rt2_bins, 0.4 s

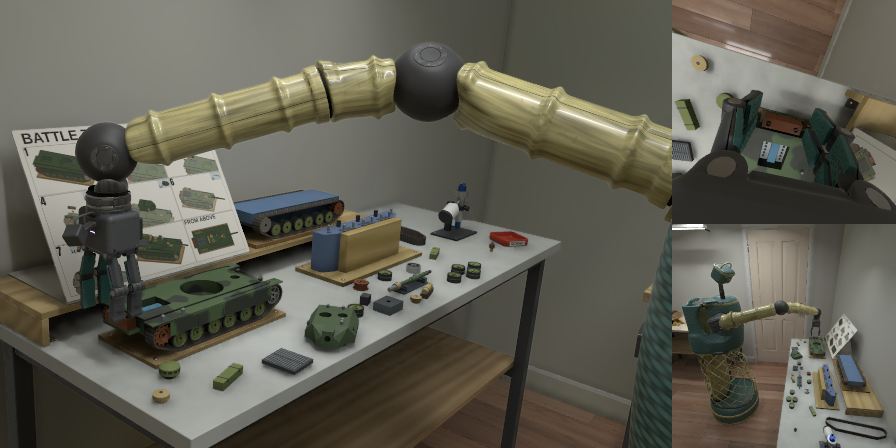R 919 144 98, 0 -1 -100, 100 -8 0, 64. Camera 119 772 512, 52 -81 -26, -83 -55 7

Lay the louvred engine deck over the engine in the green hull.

0 99 105 140 128 127 80 109
